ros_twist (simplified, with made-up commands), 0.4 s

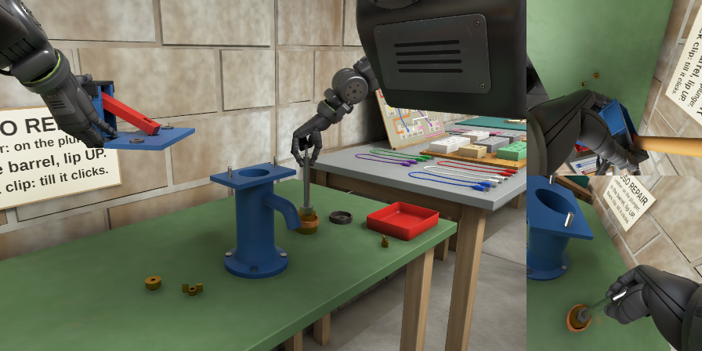R 543 -137 181, -2 -1 -100, 75 66 -2, 7, tips 11 28 104, 20 50 105, 4 46 104, -8 34 48, -18 34 44. L 517 335 346, 75 -66 -7, 11 1 99, 81, tips 13 10 103, 19 -95 102, 4 -94 105, -9 -96 100, -24 -82 89. Base. Camera -193 462 414, 81 -52 -27, -55 -84 -2

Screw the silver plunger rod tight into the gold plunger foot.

right_twist: {linear: {x: 0.003, y: -0.003, z: 0.001}, angular: {x: 0.00, y: -0.01, z: -1.58}}
right_gripper: {position: 0.000}
right_thumb: {thumb_x: 0.000, thumb_y: 0.000, thumb_z: 0.000}
right_index: {index_x: 0.000, index_y: 0.000, index_z: 0.000}
right_middle: {middle_x: 0.000, middle_y: 0.000, middle_z: 0.000}
right_ring: {ring_x: 0.000, ring_y: 0.000, ring_z: 0.000}
right_little: {little_x: 0.000, little_y: 0.000, little_z: 0.000}
left_twist: {linear: {x: 0.000, y: 0.000, z: 0.000}, angular: {x: 0.00, y: 0.00, z: 0.00}}
left_gripper: {position: 0.077}
left_thumb: {thumb_x: 0.000, thumb_y: 0.000, thumb_z: 0.000}
left_index: {index_x: 0.000, index_y: 0.000, index_z: 0.000}
left_middle: {middle_x: 0.000, middle_y: 0.000, middle_z: 0.000}
left_ring: {ring_x: 0.000, ring_y: 0.000, ring_z: 0.000}
left_little: {little_x: 0.000, little_y: 0.000, little_z: 0.000}
cmd_vel: {linear: {x: 0.000, y: 0.000}, angular: {z: 0.000}}
